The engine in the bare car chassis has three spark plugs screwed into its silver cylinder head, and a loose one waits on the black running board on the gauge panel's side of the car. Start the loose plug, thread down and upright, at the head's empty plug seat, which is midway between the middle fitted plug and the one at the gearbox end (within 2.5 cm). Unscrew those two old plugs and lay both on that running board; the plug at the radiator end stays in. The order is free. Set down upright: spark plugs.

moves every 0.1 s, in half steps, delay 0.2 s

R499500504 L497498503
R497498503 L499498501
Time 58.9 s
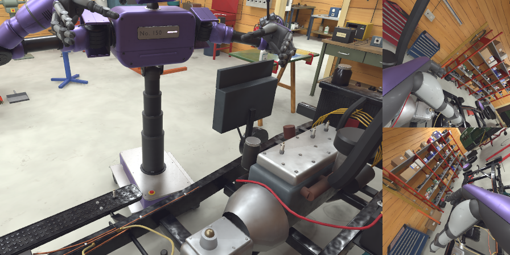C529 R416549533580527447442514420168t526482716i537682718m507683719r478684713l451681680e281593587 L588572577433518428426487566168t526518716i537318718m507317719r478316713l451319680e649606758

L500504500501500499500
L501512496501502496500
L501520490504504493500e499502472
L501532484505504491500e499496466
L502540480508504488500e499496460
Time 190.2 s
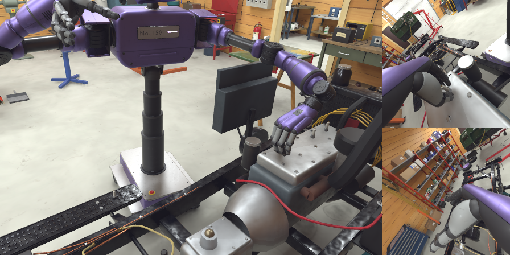C529 R416549532580527447442514420168t526481716i537682718m507683719r478684713l451681680e281593587 L631697567499600498592501539026t526444718i537392719m507392719r478391713l452387691e625605687

L499496504501494499500t500497500i500501500m500502500r500502500l500503500
L497496503501490499500t500495500i500504500m500505500r500505500l500505500
L499496504500486500500t500495500l500505500
L497498503499480501500t500496500i500504500m500505500r500505500l500505500e493506490
L499498504499470501500t500501500i500504500m500505500r500505500l500505500
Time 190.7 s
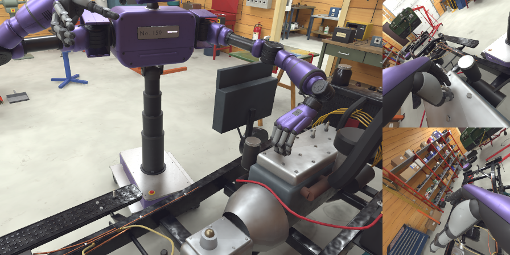C529 R416549532580527447442514420168t526481716i537682718m507683719r478684713l451681680e280593587 L631697567501600500590499543022t526442718i537393719m507394719r478393713l452390691e626604688

L499496501497458500500i500504500m500505500r500505500l500505500
L497494503497448500500i500504500m500505500r500505500l500505500
L497494503496442502500t500496499i500501499m501501499e527490550
L497494503494442500500t501488497i499504498m501503498r500502500
L499494504494446500500t502480494i499508497m501505497
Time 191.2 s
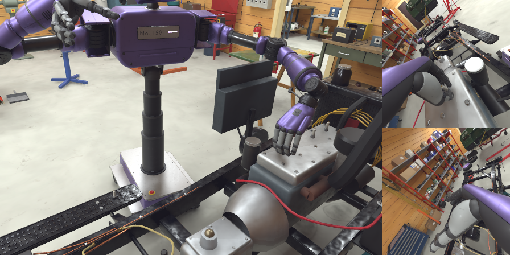C529 R416549532580527447442514420168t526481716i537682718m507683719r478684713l451681680e280593587 L630698566501600502572497570015t526441718i537399719m506400720r478401713l452398691e635600702

L497494503493452502500t502479494i499510497m500506497
L499492501496458502500m500507497r500501500e500476500
Re521512481 L497492500497462500500l500501500
L497494500497464500500i499511496m501508497
L497494500499466499500t502480494r500501500
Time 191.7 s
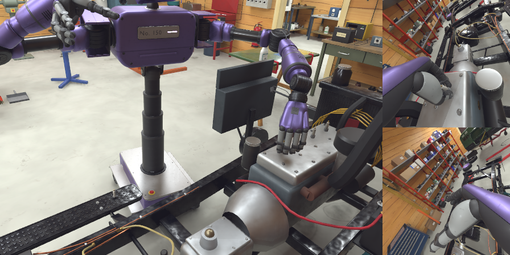C529 R416549533580527447442514420168t526481716i537682718m507683719r478684713l451681680e280593587 L630698566500600501529499596011t526437717i537400719m507400719r478404713l452400691e641589715

L497494500499466499500m501508497l500501500e483470460
L497494500500466497500
L497494500501468499500
L497494500501466499500e487514464
L497494500501460499500e489528465
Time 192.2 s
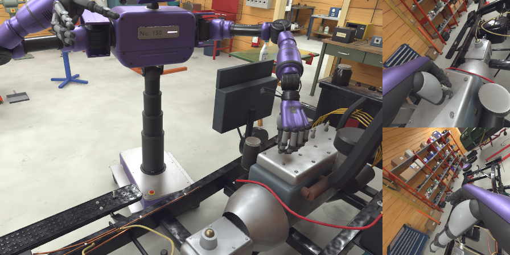C529 R416549532580527447442514420168t526481716i537682718m507683719r478684713l451681680e281593587 L630697566500600500491500600010t526437717i536401719m507400720r478405713l452401691e640576714

L496496499501454499500e489540462
L497496497501450499500
L500494497501442499500
L500494497503434497500
L500496497503422497500
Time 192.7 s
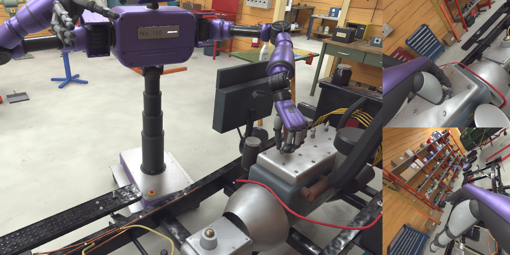C529 R416549532580527447442514420168t526481716i537682718m507683719r478684713l451681680e280593587 L630697566499600500454500589010t526437717i536401719m507400720r478405713l452402691e640580712

L501496496504412498500e433518378
Re519516482 L501494496506404497500
L503494494506402497500
L503496497506404497500e396546362
L501496499507410498500
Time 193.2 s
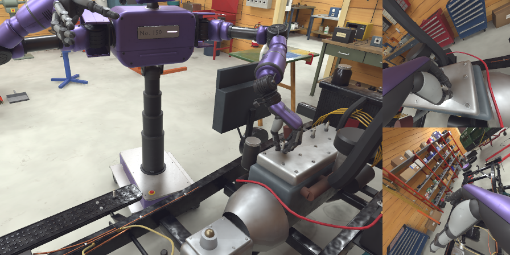C529 R416549533580527446442514420168t526481716i537682718m507683719r478684713l451681680e281593587 L630697565498600498405499531011t526438717i536401718m507400719r478405713l452402691e629582692

L501496499507420498500t505479493i500508498e382540377
L501496501506428497500
L501494501504438496500
L502494504503446497500
L500492506501454499500
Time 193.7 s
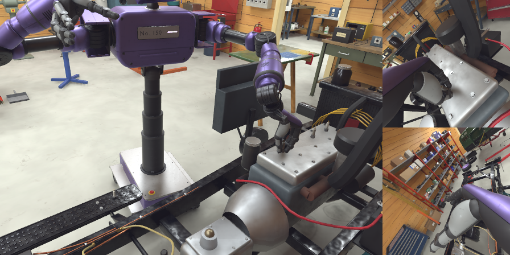C529 R415549532580527446441514420168t526481716i537682718m507683719r478684713l451681680e281593586 L631697564498600500417498445010t526437717i537402719m507399720r478405713l452402691e604592663

L499490507500464497500i499508497m500510495
L497488509500478497500
L496488510500490497500
hold
Li499510497m501511496r500501500l500501500
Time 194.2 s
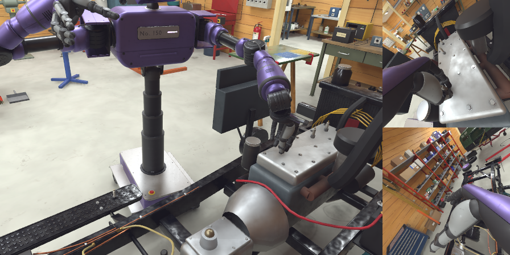C529 R416549532580527447442514420168t526481716i537682718m507683719r478684713l451681680e281593587 L631697564499600501441500420009t527436717i537402719m506399720r478405713l452402691e592598655

hold
L497492509500504500500t501490497i500505498m501505498
L499496507500510500500t499500500i500500499m500500499r500499500l500499500
L497498506500518500500t500501500i500498500m500498500r500497500l500497500
L499498504500528500500t500502500i500497500m500497500r500496500l500496500e497502500
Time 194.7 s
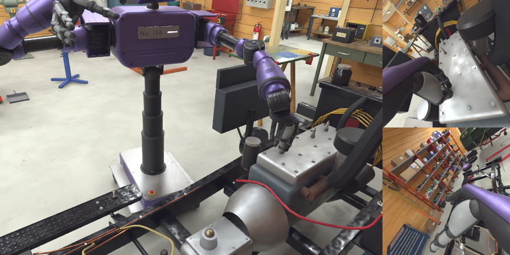C529 R416549532580527447442514420168t526481716i537682718m507683719r478684713l451681680e281593587 L631697564500600501440500420009t527436717i537402719m506400720r478406713l452402691e593597655

L497500503499540501500t500503499i500496500m500496499r500495500l500495500
L496498502500552503500t500505499i500494500m500493499r500490500l500490500
L494498503500560503500t499506500i500494500m500495499r500489500l500489500e539486531
L494498503500566503500t499504501r500492500
L494498503500574503500t499501501m501500500l500497500
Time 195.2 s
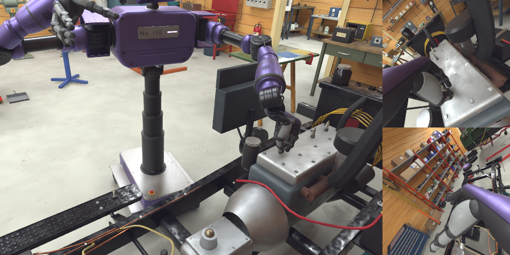C529 R416549533580527447442514420168t526481716i537682718m507683719r478684713l451681680e280593587 L631697564501600501414501448022t527442716i537395719m506393719r478397713l452393691e608589666

L495498506500586503500i500499501e562480566
L496498507500598503500t500499500e571480585
L496496507499602504500e573488595
L495498509499600507500e566500597
L496498507497590506500e553510584
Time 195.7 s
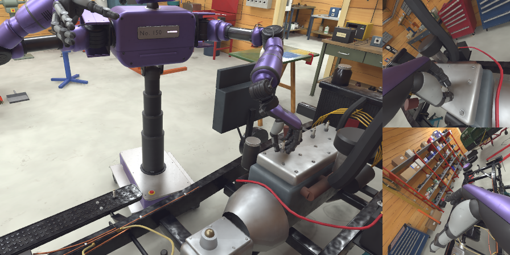C529 R416549533581527447442514419168t526481716i537682718m507683719r478684713l451681680e280593588 L630697564502600502404502528026t526444717i537392720m507392719r478391713l452388691e628579689

L499494507496580504500e541518571
L499496507496570504500
L500496506495562506500e517508535
L500498506495554506500e506498514
L502494504496546504500
